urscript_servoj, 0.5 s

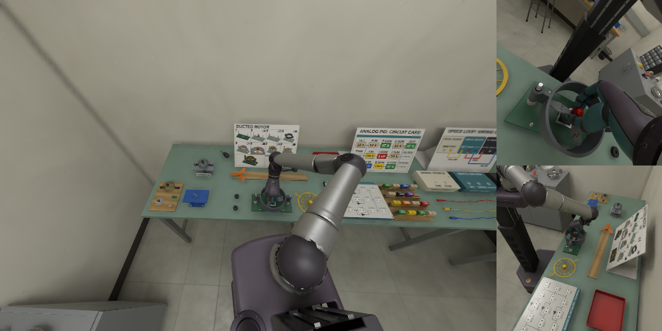R joints 48 88 56 85 -56 81 -139, 424 -79 84, 1 0 -100, -96 29 -1, 15, tips 18 31 124, 23 59 124, 6 63 125, -10 43 56, -22 42 51. Torso joints 883. Base. Head -10 52. Camera 17 138 942, 61 -11 -79, -17 -99 0
servoj([0.8424, 1.5381, 0.9702, 1.4843, -0.9831, 1.4200, -2.4299])
rq_move(214)
set_thumb([0.018, 0.031, 0.124])
set_index([0.023, 0.059, 0.124])
set_middle([0.006, 0.063, 0.125])
set_ring([-0.010, 0.043, 0.056])
set_little([-0.022, 0.042, 0.051])
set_torso([0.883])
set_base([0.000, 0.000, 0.0000])
set_head([-0.1734, 0.9071])

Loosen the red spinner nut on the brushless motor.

servoj([0.6980, 1.5213, 0.9528, 1.5689, -1.2742, 1.5597, -2.8142])
rq_move(254)
set_thumb([0.013, 0.046, 0.119])
set_index([0.022, 0.055, 0.122])
set_middle([0.006, 0.055, 0.123])
set_ring([-0.011, 0.043, 0.055])
set_base([0.000, 0.000, 0.0006])
set_head([-0.1710, 0.9045])
